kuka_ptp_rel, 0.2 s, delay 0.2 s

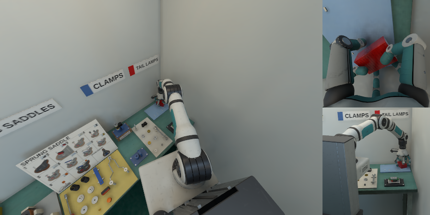R joints 13 73 52 0 56 35, 751 -151 882, 0 0 -100, 67 -74 0, 82, tips 0 -49 146, 26 -9 108, 29 39 147, -29 40 147, -26 -9 109. Torso joints 795. Base. Camera 16 156 1737, 60 -25 -76, -39 -92 0

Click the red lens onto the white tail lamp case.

GRIP(70.3)
SET_thumb({thumb_x 0.0, thumb_y 9.1, thumb_z 1.0})
SET_middle({middle_x -3.1, middle_y -4.0, middle_z 1.1})
SET_ring({ring_x 2.7, ring_y -4.0, ring_z 0.9})
